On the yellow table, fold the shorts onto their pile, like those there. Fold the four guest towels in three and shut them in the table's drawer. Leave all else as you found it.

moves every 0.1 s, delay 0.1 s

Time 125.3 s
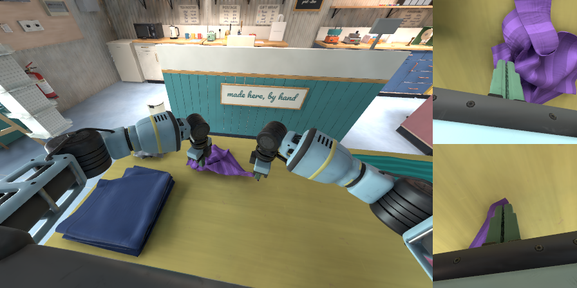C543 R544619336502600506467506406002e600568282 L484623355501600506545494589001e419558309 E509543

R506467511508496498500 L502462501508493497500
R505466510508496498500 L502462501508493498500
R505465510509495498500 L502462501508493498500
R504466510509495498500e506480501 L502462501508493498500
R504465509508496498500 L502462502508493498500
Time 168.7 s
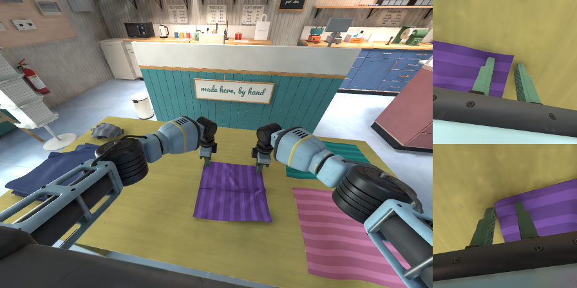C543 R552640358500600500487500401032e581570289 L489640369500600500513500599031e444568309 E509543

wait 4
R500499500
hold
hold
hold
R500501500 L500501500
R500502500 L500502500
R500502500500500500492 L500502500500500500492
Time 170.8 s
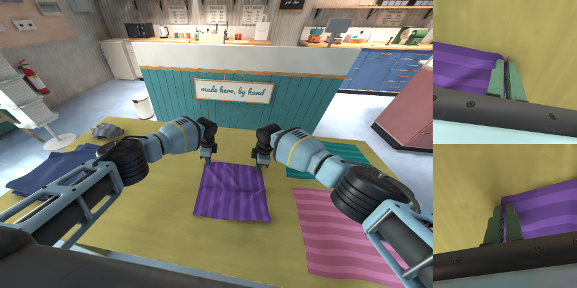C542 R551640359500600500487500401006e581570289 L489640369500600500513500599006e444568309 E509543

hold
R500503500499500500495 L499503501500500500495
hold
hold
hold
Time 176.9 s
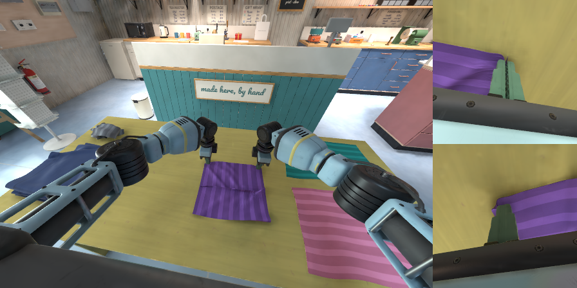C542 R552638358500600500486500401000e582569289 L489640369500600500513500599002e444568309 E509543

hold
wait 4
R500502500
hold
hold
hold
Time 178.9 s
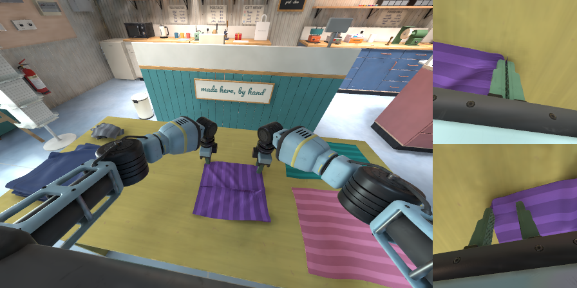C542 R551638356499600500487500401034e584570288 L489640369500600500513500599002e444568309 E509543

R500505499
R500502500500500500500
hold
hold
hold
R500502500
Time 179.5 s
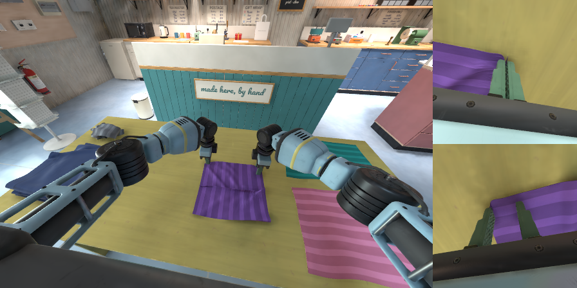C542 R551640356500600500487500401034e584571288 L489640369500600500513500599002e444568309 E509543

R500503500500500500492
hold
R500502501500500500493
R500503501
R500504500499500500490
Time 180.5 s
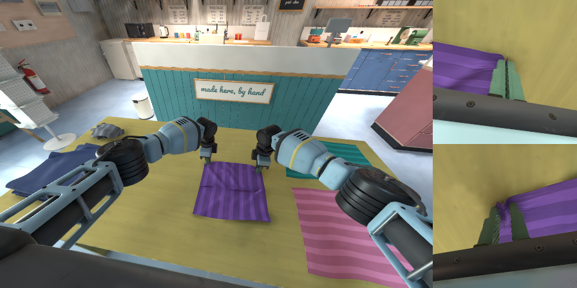C542 R551640356500600501487501401010e583571288 L489640369500600500513500599002e444568309 E509543

hold
hold
R501503500500500500495
hold
hold
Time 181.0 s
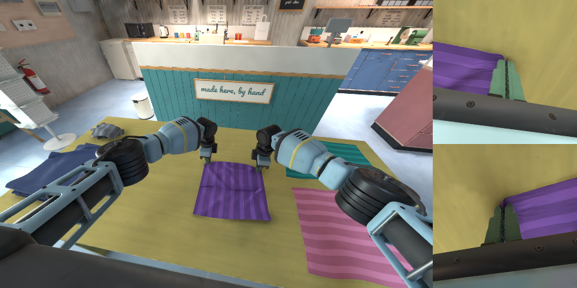C542 R551640356500600500487500401002e583571288 L489640369500600500513500599002e444568309 E509543

R500504500
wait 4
R501503499
hold
hold
R500499499 L499499499
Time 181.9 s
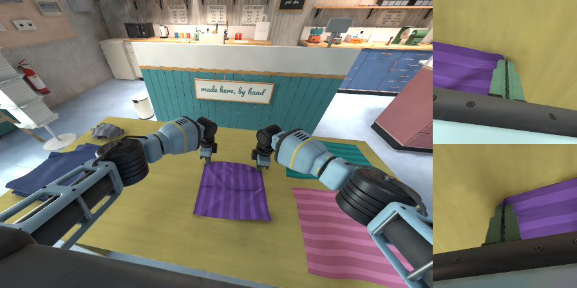C542 R551640356500600500487500401002e583571288 L489640369500600500513500599002e444568309 E509543

R500494498 L499493497
R500487497 L499486494
R499482494 L498481491500499500500
R499484493 L498483489
R499487492499499500500 L498485489
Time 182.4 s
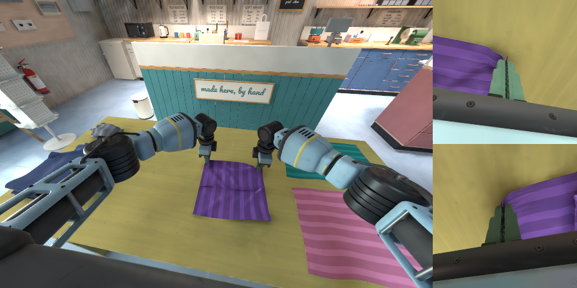C542 R551633354500600500487500401002e588569287 L488632365500600501513499599002e436566310 E509543

R498489491 L499487487
R498490489 L499487485
R498491487 L498488483
R499492486 L497488481499499500500
R499492485500499500500 L498489480
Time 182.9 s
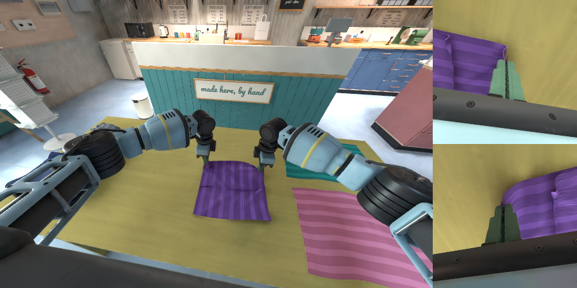C543 R550628348500600500487500401002e594568285 L488625357500600500512500599002e427563310 E509543

R499493484 L498490479e484494499
R498495483 L498492479500500500500
R498496483 L497493479
R498496484e511497495 L498494479500499500500
R498497484 L498496479
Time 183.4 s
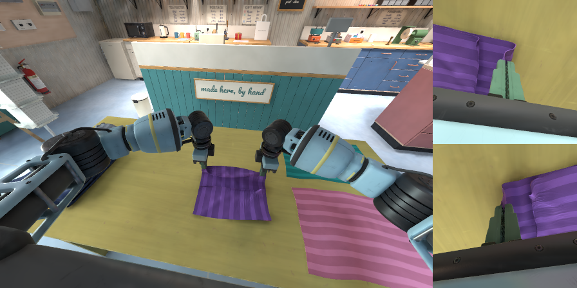C543 R549624338500600500488500401002e601567282 L487620345500600501511499599002e419561308 E509543

R499499484500499500500 L498499479
R499501485 L498501480
R499503485499499500500 L498504481499499500500
R498504485 L498506480
R498505485500499500500 L498508479500499500500
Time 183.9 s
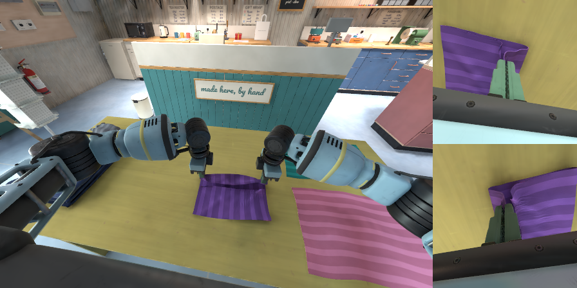C543 R548625330500600499490499401002e605568279 L486621334500600500510500599002e414563307 E509543

R499506485 L498510480500499500500
R499507485500499500500 L498511481e494504496
R499508486 L498512480499499500500e494504497
R499508486500499500500 L498511481
R499510485499498500500 L498512483500499500500
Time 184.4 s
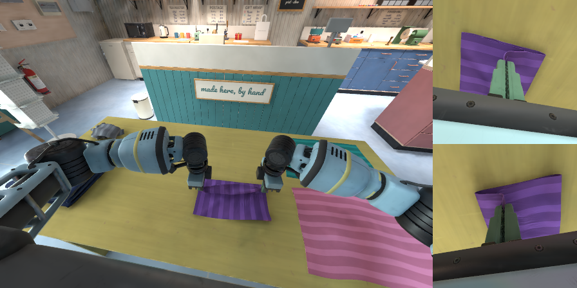C543 R548629322500600500491500400002e609571276 L485627323500600500508500600002e410566305 E509543

R499509487 L499512484
R499511487 L499514484500499500500
R499512488 L499515485
R499514488500499501500 L498516486500499500500
R499512490 L498514489
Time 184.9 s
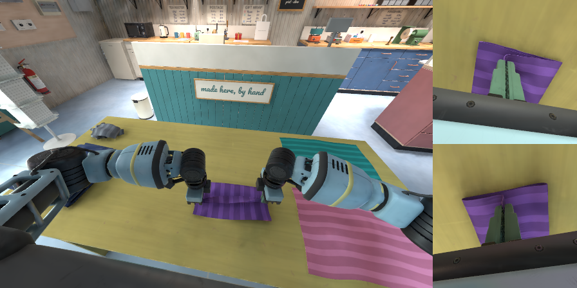C543 R547635315500600499493499400002e611575272 L484635314500600500507500600002e409571302 E509543

R500508493500499500500 L499509493500499500500
R500505496 L500505496
hold
hold
R500500501
hold
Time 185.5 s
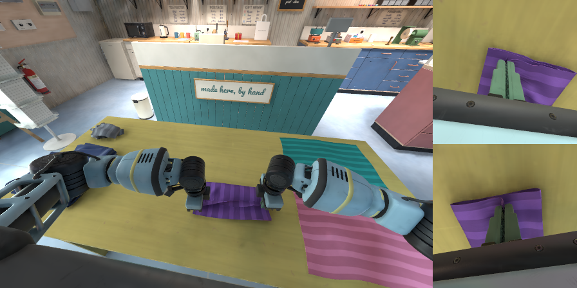C543 R547637313500600499494499400002e611576272 L484638312500600500506500600002e408573302 E509543

hold
R500501498500500500517 L500500498500500500518
R499502496501500500500 L499500496
R499502495 L499501494
R499501495 L499501494
R499501496
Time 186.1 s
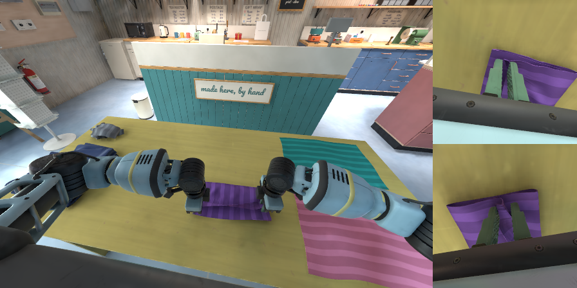C543 R547638311500600500494500400019e612576271 L484638310500600500506500600020e408573301 E509543

hold
hold
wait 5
R500499500
hold
hold
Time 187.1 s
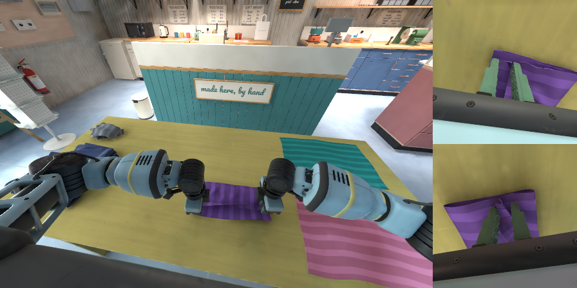C543 R547638310500600500494500400019e612576271 L483638310500600500506500600020e408573301 E509543

hold
R499501496 L500500496
R499501490 L500500492
R498501485500501500500 L499501489
R498501483e504499496 L499501487
R499501483 L499501486499501500500
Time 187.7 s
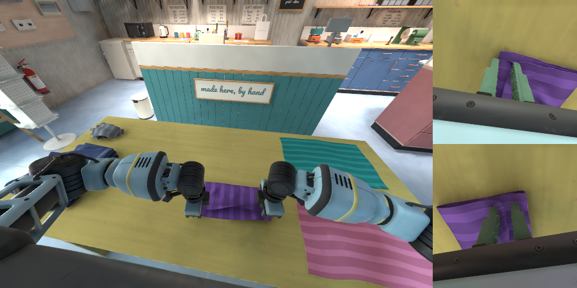C543 R546638306500600500493500400019e613577269 L483638306500600500506500600020e407574301 E509543

R500500484500500500520 L499500488499501500520
R500501486 L498500490
R500499488 L497499493
R501498490 L497498494
R502495492 L496495496
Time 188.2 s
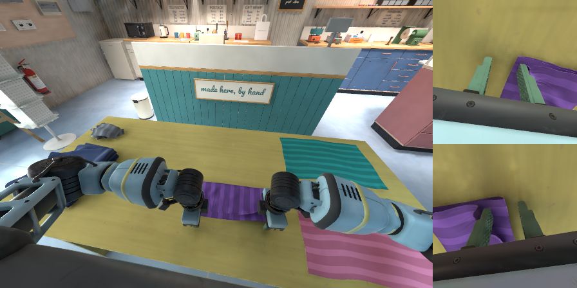C543 R546638298500600500493500400039e616577266 L482638301500600499507501600040e406575300 E509543

R503492492 L496491497
R504488493 L496488497
R504485494 L496486497
R505483495 L495483497e494488502
R506481496 L494480497
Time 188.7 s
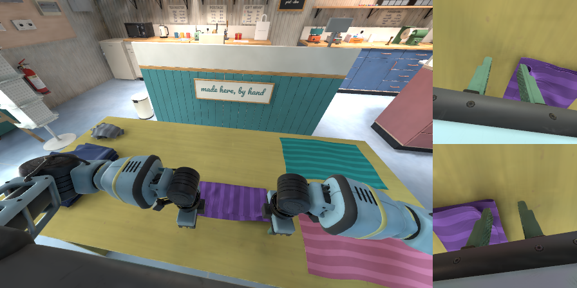C543 R548632294500600500493500400039e619574265 L480632299500600499507501600040e403571300 E509543

R506479497 L494479498
R505482499 L496483499500500500500
R504487500 L497488500
L498494500
R501498500
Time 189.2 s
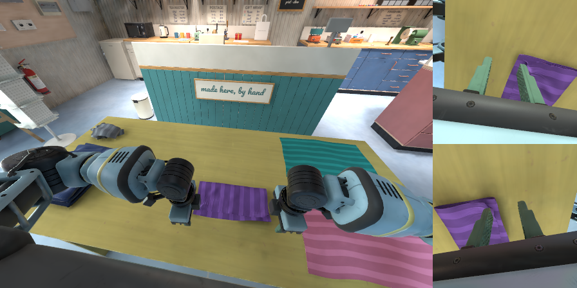C543 R550623293500600500493500400039e622571264 L478623298500600500507500600040e401567300 E509543

R500500500
hold
R500499501500501500494 L500499500500500500494
R500495503500503500500 L496495501
R501490506501507500500 L491491502500499500500
R502484509503511500500 L486486503
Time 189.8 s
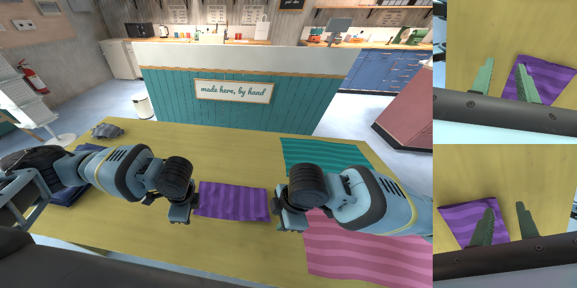C543 R550622294500600501490501401033e622570265 L476622298500600499506500600034e399565300 E509543

R503480512503515501500 L483481503500498500500
R503478513503516501500 L482479503
R504478514503516501500 L481480504500498500500
R504478514503516501500 L481480504
R504478513503516500500e500487505 L481480504500498501500
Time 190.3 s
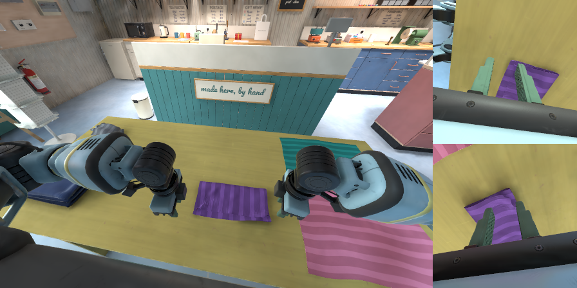C543 R552610301499600506462506408033e622565266 L467611300501600500503500600034e389558295 E509543

R503477513503516500500 L481479504
R503478513503516501500 L481479504500498500500
R503478514503515501500 L481480504
R504477514504516501500 L481480504500499500500
R504478513503516501500 L481479504500498501500
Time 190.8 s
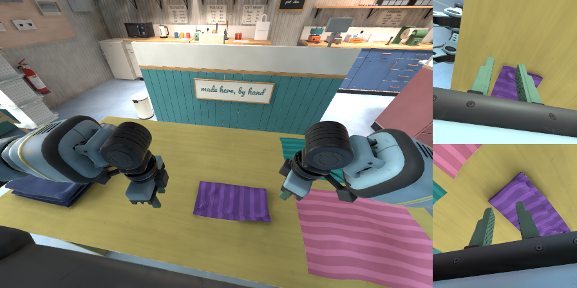C543 R554596309501599513434511426033e621559269 L455598302501600500500500600034e380552288 E509543

R503479513503515501500e498484505 L482480503500498501500
R503483511503512500500e499481504 L485484503
R503487508502509500500e500485503 L489489502500499500500
R501494503e500493502 L494495501
R500498501500501500500
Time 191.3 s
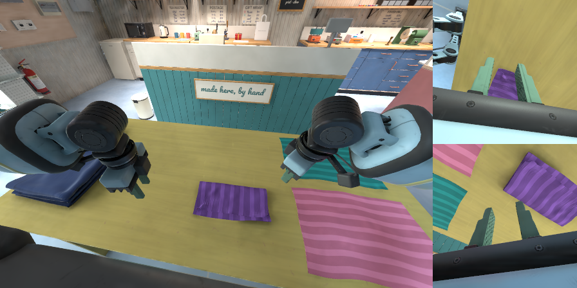C542 R556588314503599517420512441033e621552271 L449591303500600500497500600034e375548284 E509543

hold
hold
hold
B501501501
B502504502
B503506504
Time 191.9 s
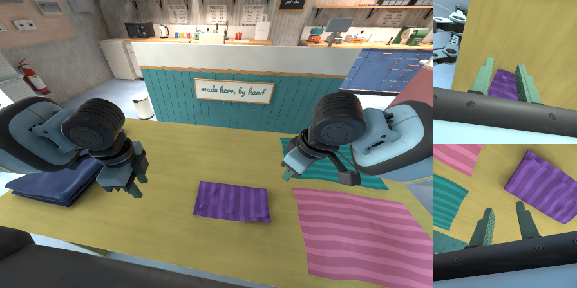C542 R556588314503599517420512441033e620552271 L448590303500600500497500600034e375548284 E508543

B504509506
B505511508
R500500500 B506514510
B507516511
B509518512
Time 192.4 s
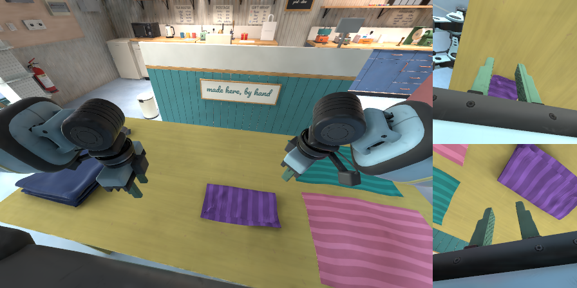C542 R556588314503599517420512441033e620552271 L448590303500600500497500600034e375548284 E508543

B510520514
B510523516
L500500500 B511525517
B512527518
B513528519
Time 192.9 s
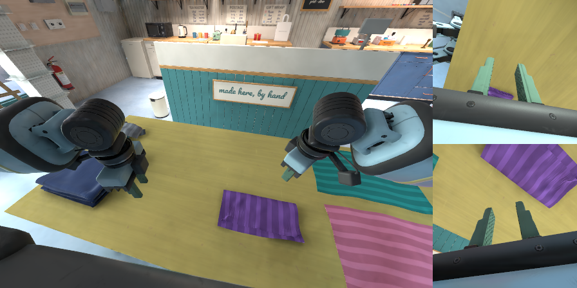C542 R556588314503599517420512441033e621552271 L448590303500600500497500600034e375548284 E509543

B514530521
B515532522
B515533523
B516535524
B516536525
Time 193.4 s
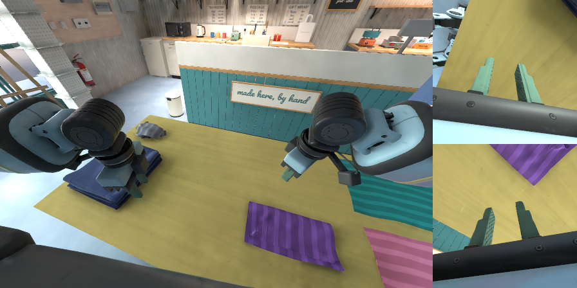C542 R556588314503599517420512441033e620552271 L448590303500600500497500600034e375548284 E509543

B517537525
B517538525
B517539526
B517539527
B518540528
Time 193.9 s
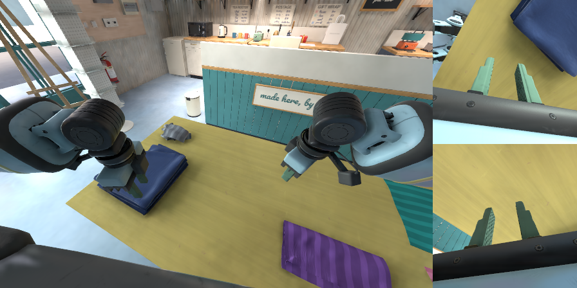C543 R556588314503599517420512441033e621551271 L448590303500600500497500600034e375548284 E509543

B518540528
B518540527
B518540527
B518539527
B517538527
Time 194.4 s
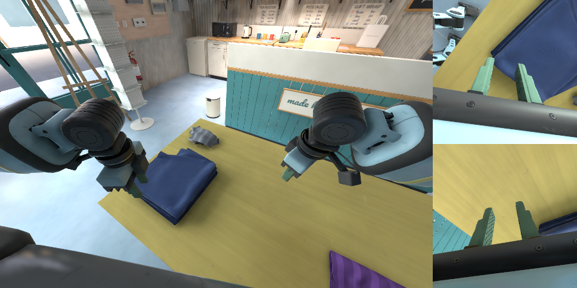C543 R556588314503599517420513441033e621551271 L449590303500600500497500600034e375548284 E509543

B517539527
B517538525
B517537525
B517536525
B516535524
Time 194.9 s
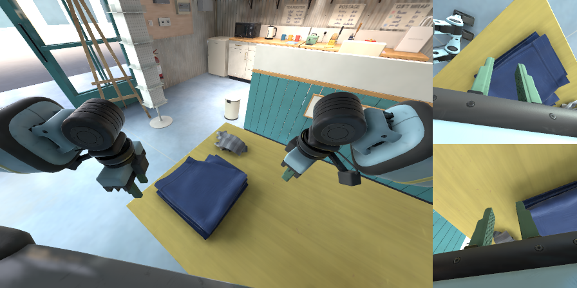C543 R556588314503599517420512441033e621551271 L448590303500600500497500600034e375548284 E509543

B515534523
B514532522
B514530521
B513529520
B512527518
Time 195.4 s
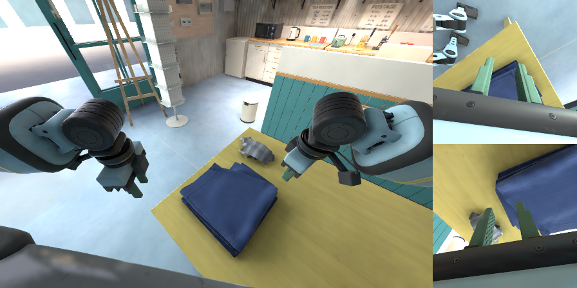C543 R556588314503599517420512441033e621551271 L448590303500600500497500600034e375548284 E509543

B512525517
B511522516
B509520514
B508519512
B508516511
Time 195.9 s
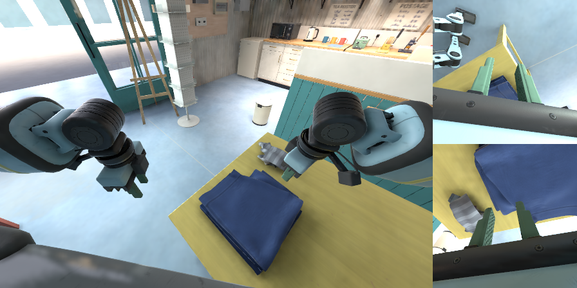C543 R556588314503599517420512441033e620551271 L448590303500600500497500600034e375548284 E509543

B507513510
B505511508
B504509506
B503506504
B502504502
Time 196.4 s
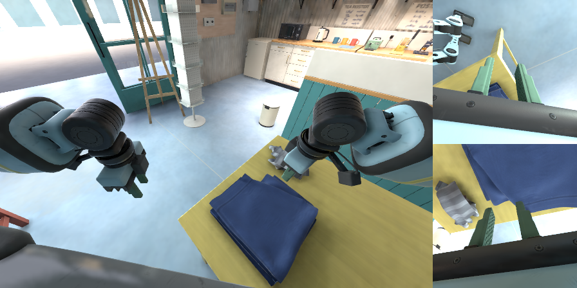C543 R556588314503599517420513441033e621552271 L449590303500600500497500600034e375548284 E509543

hold
hold
hold
hold
hold
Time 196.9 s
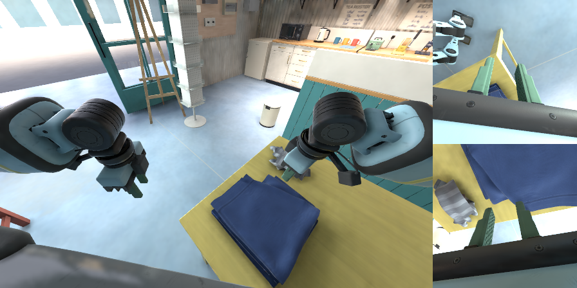C543 R556588314503599517420512441033e621551271 L448590303500600500497500600034e375548284 E509543

R500503508501500498500
R501506517502500496500
R502510526503500494500
R503513532504500493500
R505515533505500493500
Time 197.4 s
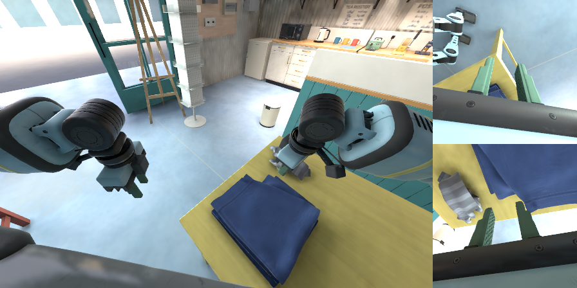C543 R557592325511597521421521442033e616552275 L448590303500600500497500600034e375548284 E509543

R506516531505500492500
R506517529505499492500
R507518527505499492500
R508519526505500492500
R508519525505500492500e489503507
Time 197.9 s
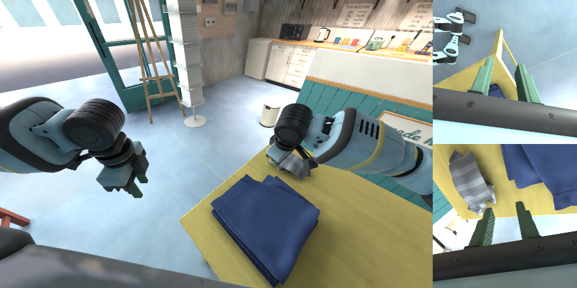C543 R560602340525592529426538444033e609555280 L448590303500600500497500600034e375548284 E509543

R509520523505500492500e490503506
R510520522505500492500
R511522520504499493500
R511522519504498493500
R512524517503497493500
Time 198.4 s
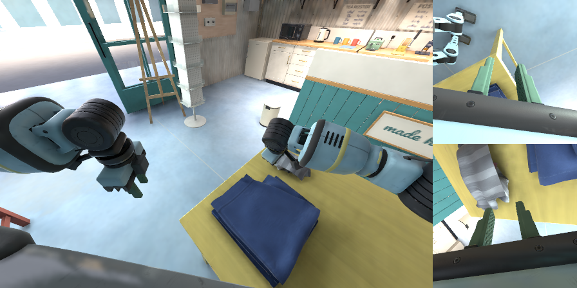C543 R566613352538585537434553447033e603559283 L448590303500600500497500600034e375548284 E509543

R512524514502495494500
R511521510501496495500
R508515506501497496500
R504508502
hold
